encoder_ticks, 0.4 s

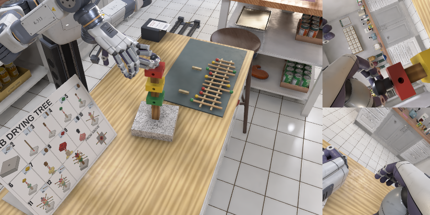R joints 101 33 -63 67 76 -89 14, 680 -207 381, -1 0 -100, 95 32 -1, 80, tips 15 -1 124, 21 95 125, 4 94 125, -12 95 122, -28 94 107. L joints 102 -11 -93 64 30 -97 14, 672 -56 327, 45 82 -34, -88 48 1, 24, tips 16 -26 124, 25 -65 126, 6 -64 125, -10 -43 56, -22 -42 51. Torso joints 695. Base. Camera 1229 -622 882, -48 52 -70, 73 68 1
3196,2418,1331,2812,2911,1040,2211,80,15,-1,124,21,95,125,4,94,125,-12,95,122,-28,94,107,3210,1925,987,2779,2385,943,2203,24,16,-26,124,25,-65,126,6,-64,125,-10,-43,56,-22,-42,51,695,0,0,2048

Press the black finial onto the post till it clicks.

3196,2416,1330,2807,2910,1041,2208,81,16,-1,124,21,95,125,4,94,125,-12,94,122,-28,95,107,3198,1925,982,2781,2378,945,2212,9,20,-56,112,21,-46,119,6,-52,120,-10,-43,56,-21,-41,52,695,0,0,2048
